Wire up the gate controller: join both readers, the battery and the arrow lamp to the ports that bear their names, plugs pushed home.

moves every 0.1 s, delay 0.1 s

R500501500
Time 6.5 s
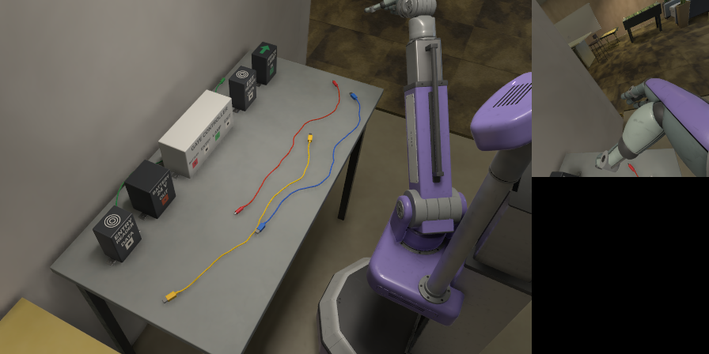C549 R591698607429550549562512577093t515490622i521603619m504605623r487605619l472601598e612690541

Rm500499500
Ri498500500m500485501r500493502l500498501
Ri496500500m500461494r500464501l501481507
Ri495500500m501442477r501442485l504457503
Rm502448466r503438464l509439482
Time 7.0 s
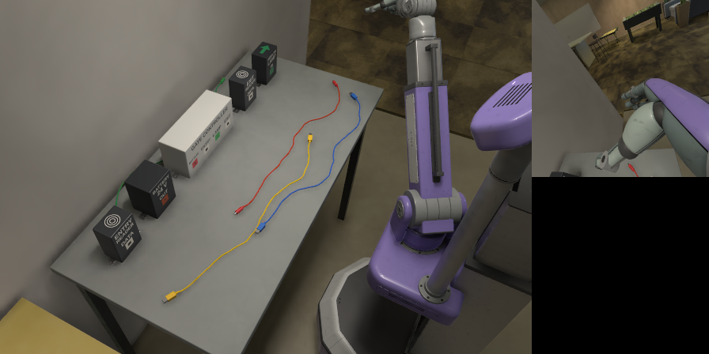C549 R591698607429550549562512578086t515490622i519603619m504579622r487584623l472591603e612690541

Rm502470470r504461461l509451468
Ri499500500m501489483r503483471
Rm501497493r501496487l503492484
Rl502498494
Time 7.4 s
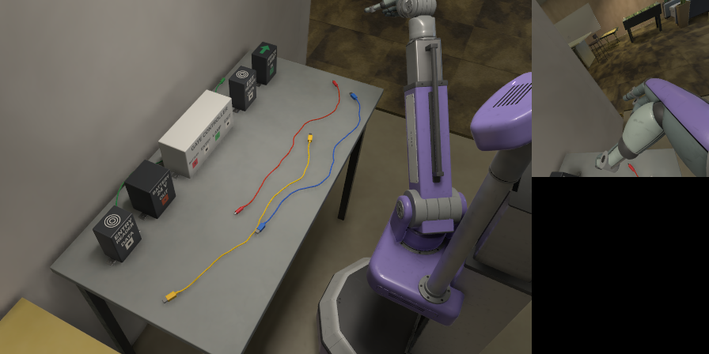C549 R591698607429550549562512578065t515490622i516603619m506538589r491533584l480534578e612690541

Rr500500498 B499503500
Rl501500498 B497512500
B493524500
B490537500
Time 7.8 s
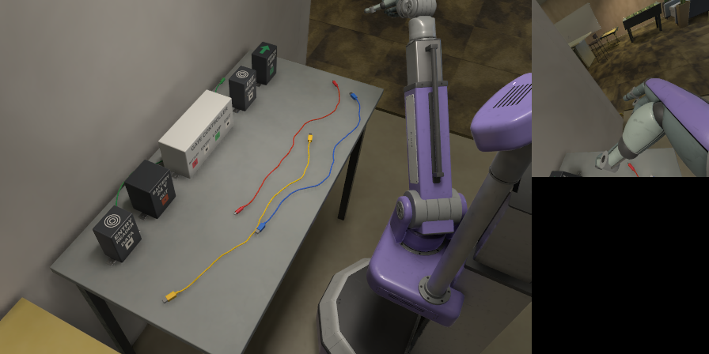C549 R591698605429550549562512578065t515490622i516603619m506537587r491532579l481532572e612690539

B487547500
B485555500
B483560500
B482563500
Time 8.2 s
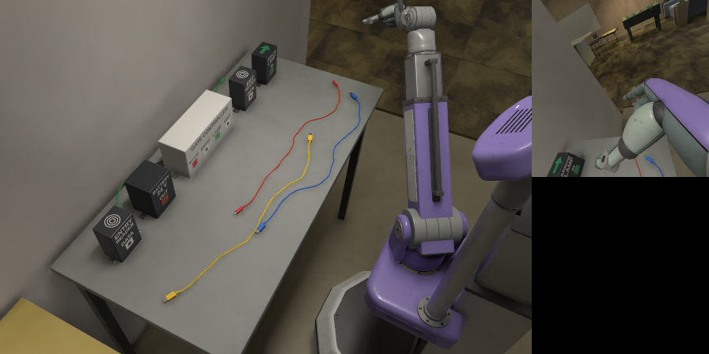C549 R585698584429550549562512578065t515490622i516603619m506537587r491532579l481532571e606690514

B481565501
B482562501
B484558500
B486551500
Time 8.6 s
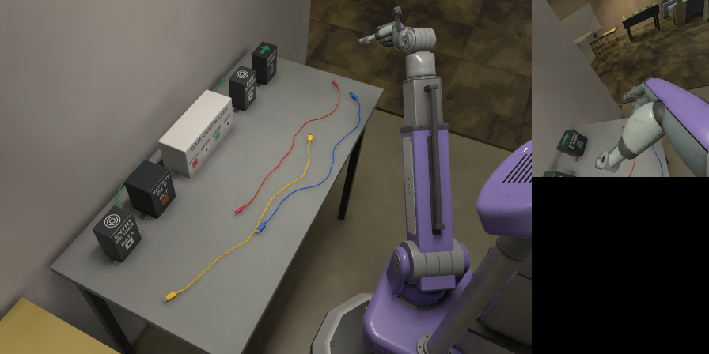C549 R579698559429550549562512578065t515490622i516603619m506537587r491532579l481532571e601690494

B488543500
B491532500
B494521500
hold
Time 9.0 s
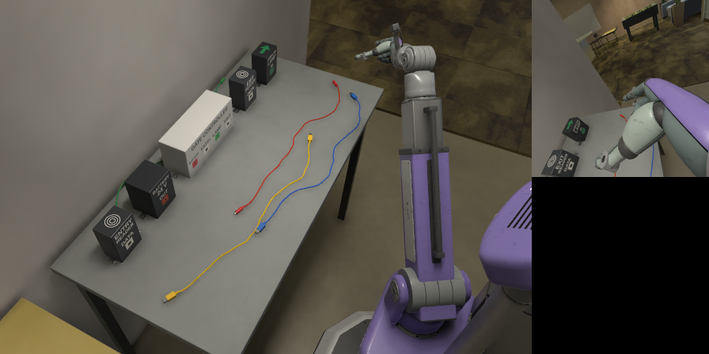C549 R575698540429550549562512578065t515490622i516603619m506537587r491532579l481532571e596690473

hold
hold
hold
R499502499
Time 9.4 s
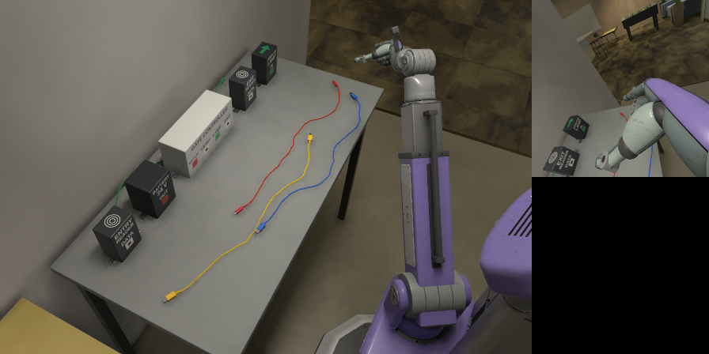C549 R575698539429550549562512578065t515490622i516603619m506537587r491532579l481532571e596690473

R495505496499498499500t500504500i500497501
R488510492499494498500t500508500i500494502
R478519485498489496500t500510500i500491503
R469527479497485494500t500511499i499490502
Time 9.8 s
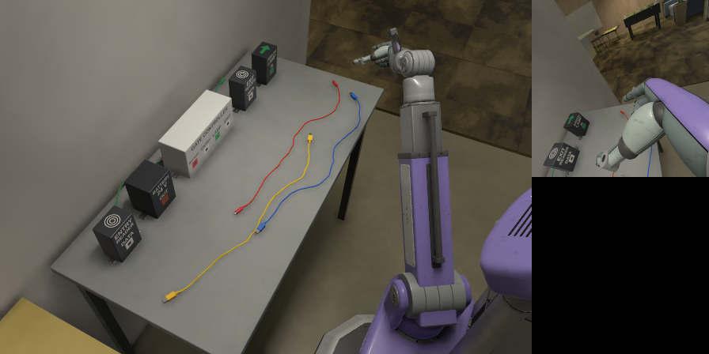C549 R571700537427552545558511581057t515496622i516599620m506537587r491532579l481532571e594693472

R463532474496483492500t500510496i499489497
R461534473496481491500t500511489i500490492
R460534473496481491500t500510487i500490487
R460534472496480491500t501510489i501491487
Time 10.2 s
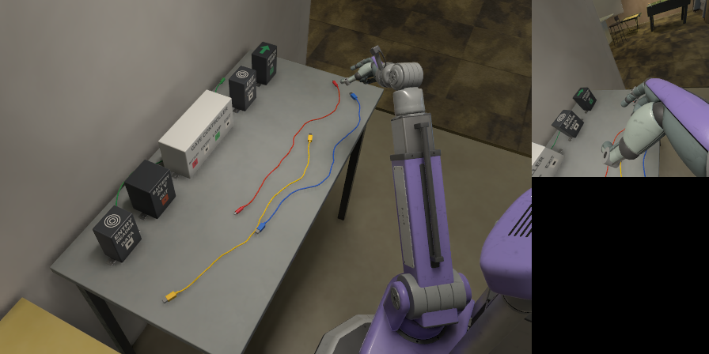C549 R559711528425560528542510590039t515508618i515587618m506537587r491532579l481532571e590698468

R459534472497480491500t501509492i501490491
R460534472498480491500t502509495i502490496
R459535473498481491500t501510497i501491499
R460534472499481491500t501505498
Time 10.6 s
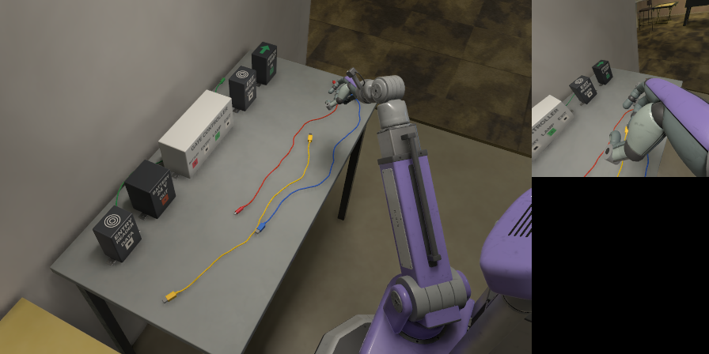C549 R543725516429570506518510598021t517520606i517575606m507536587r491532579l481532571e581706466

R459534473500481491500t500504499i501495499
R459534472500481491500
R459535473500481491500t500502500
R459534473501481491500t500500501
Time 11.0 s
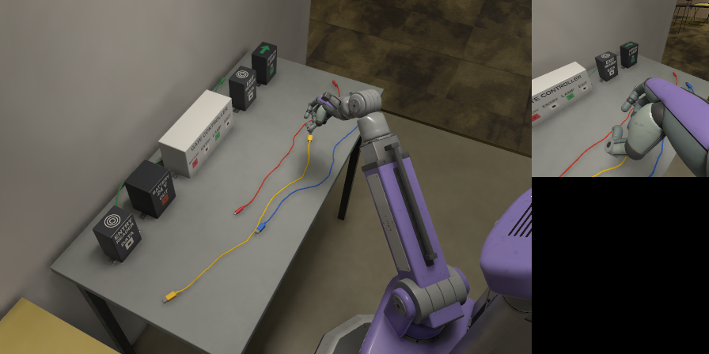C549 R525740503441579487491510599010t517526604i518567605m507536587r491532579l481532571e567715462

R459535473502480491500t500502499i500495498m500499499r500499498l501500499
R460534473503481492500t500499500i500500501m499500500r500499499l501500500
R460535472503481492500t500502499i500499500
R458535472504481492500t500501500i499502501m500500501
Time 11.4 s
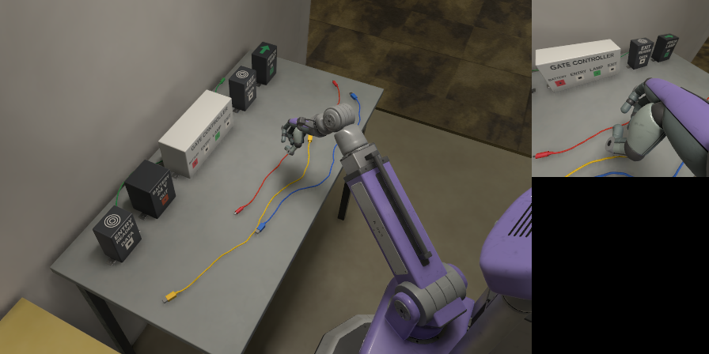C549 R511752493454586477470509595007t517528604i518565604m506536586r491531578l482532570e558722460

R458536472504481492500
R459536473504482493500i500501500
R463536474504484494500
R468533477504487495500
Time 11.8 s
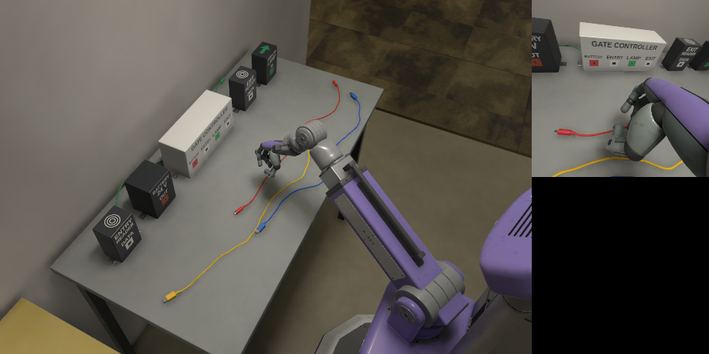C549 R495766481470591472447509585007t517529604i518566605m506536587r491531578l482532571e543730456

R477525484503492497500
R486517490501496499500
hold
R499504499
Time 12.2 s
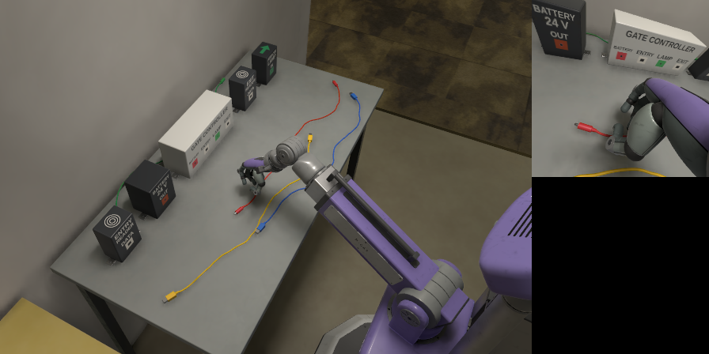C549 R486777474479594472437509577007t517529604i518566605m506536587r491531578l482532571e534738452

hold
hold
hold
R498503496500499500500
R496507492500497500500
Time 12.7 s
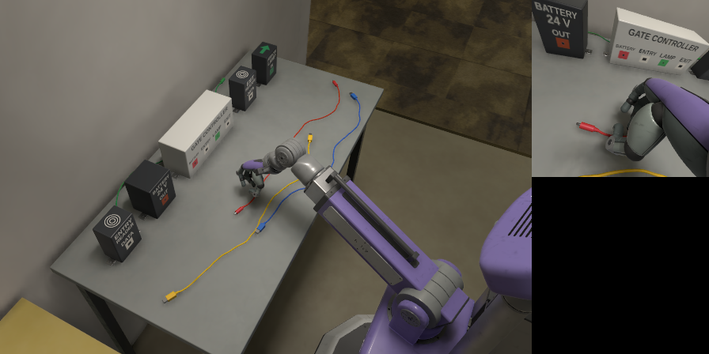C549 R485778474479594472437509577007t517529604i518566605m506536587r491531578l482532571e534738452

R492513487500495500500
R490517483500494500500
R489519481500494500500
R490518483500494500500
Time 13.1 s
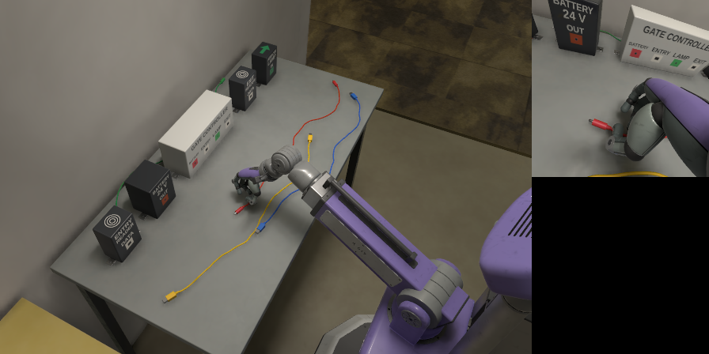C549 R482783468481594471432509573007t517529604i518566605m506536587r491531578l482532571e532742450

R493516488500496500500
R496515492
R498511496
R499508498
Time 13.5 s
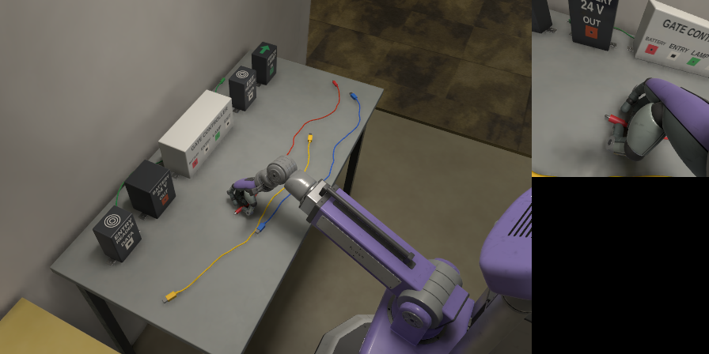C549 R480789463482594470429509569007t517529604i518566605m506536587r491531578l482532571e530747447

hold
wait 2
R500501500
R500503500
R500505500
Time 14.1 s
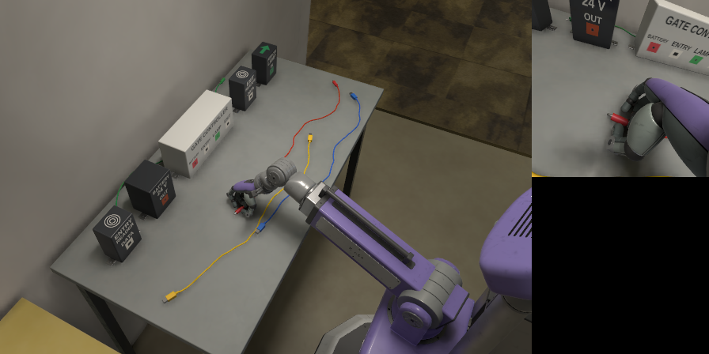C549 R479790463482594470429509570007t517529604i518566605m506536587r491531578l482532571e529748446

R500507500
R500507500
R501500500
Ri499502502
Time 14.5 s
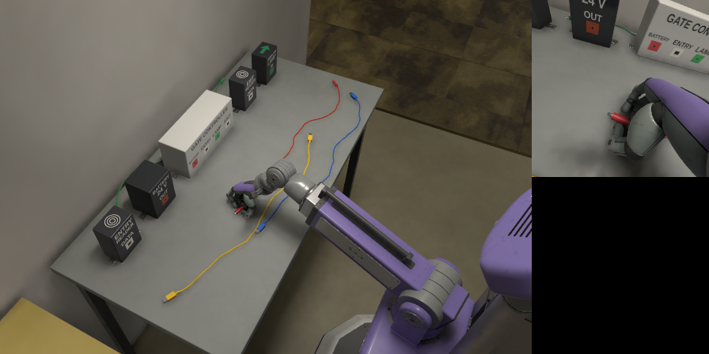C549 R479791463482594470429508570007t517529604i518566603m506536587r491531578l482532571e529749446

Ri499502502
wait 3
R501503500500499500500t500502500i500498500
R501504500t500505501i500495500
hold
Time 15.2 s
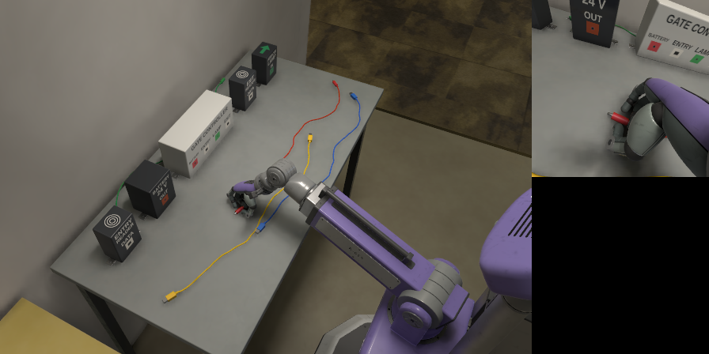C549 R479791463482594470428509569006t517530604i518566605m506536587r491531578l482532571e530749446

R501503499t500503500i500496500
Rt500502500i500496500
Ri500496500
Rt500502500i500496500
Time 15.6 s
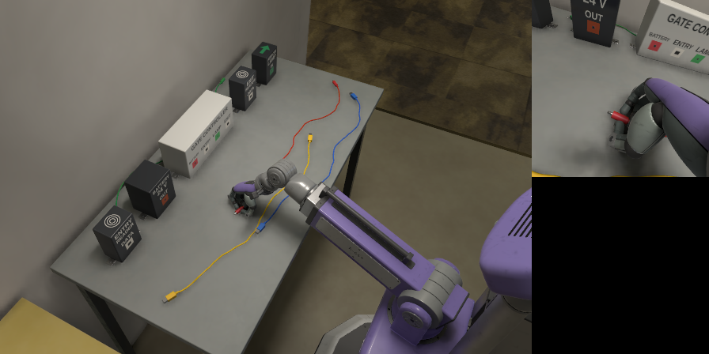C549 R480791463482594470428509569000t517534604i519560604m506536587r491531578l482532571e530749446

Rt500500499i500499500
Rt501504497i501497498m500500498r500500498l501500499
Rt501508495i501493495m500498496r500499496l501499496
Rt501510494i502491494m500498496l502499496
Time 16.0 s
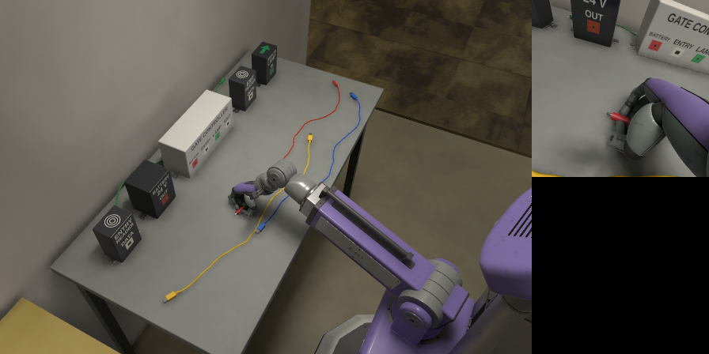C549 R480791463482594470428509569000t518535603i519558603m506536586r491531578l482532570e530750446

Rt501507496i502493495m500498496r500499496l502499496
Rt500505498i501494498m500498496r500499496l502500496
Rt500504498i500495498m500498496r500499496l501499496
Rm500499496r500499496l501499496
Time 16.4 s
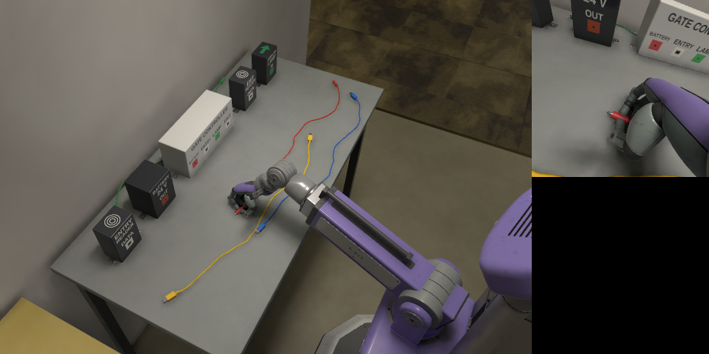C549 R480791463482594470428509569000t518536604i520557603m507533581r492530573l483531564e530749446

R500502500i501494497m500499496r500499496l501499496
Rt500505496i501493496m500499496r500499496
Rt500506496i501492496m500499496r500499496
Rt501508496i502491495m500499496r500499496l500501499
Rt500509495i502490494r500500496l500501499
